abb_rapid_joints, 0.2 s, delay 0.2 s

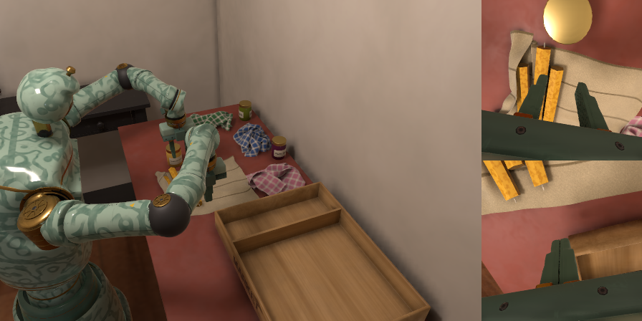R joints 121 35 -97 101 -113 109 -61, 527 -150 103, 1 -1 -100, 100 0 1, 0. L joints 117 31 -91 104 137 -112 20, 506 111 99, 1 0 -100, 100 2 1, 38. Torso joints 197. Base. Camera 308 -1020 906, 28 75 -60, 93 -36 -1
T_ROB_R: MoveAbsJ [121.4,34.9,-97.3,100.6,-112.7,109.3,-60.6], vmax, fine, tool0;
T_ROB_R: g_MoveTo 0.0;
T_ROB_L: MoveAbsJ [116.7,31.1,-91.2,103.7,136.7,-112.1,20.4], vmax, fine, tool0;
T_ROB_L: g_MoveTo 38.0;
Set_torso [197.3];
Set_base [0.0,0.0,0.0];

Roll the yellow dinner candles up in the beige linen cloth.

T_ROB_R: MoveAbsJ [122.3,40.2,-96.6,109.4,-112.4,110.2,-57.4], vmax, fine, tool0;
T_ROB_R: g_MoveTo 4.7;
T_ROB_L: MoveAbsJ [118.4,33.4,-92.1,111.9,137.9,-110.3,25.6], vmax, fine, tool0;
Set_base [0.2,0.0,0.0];
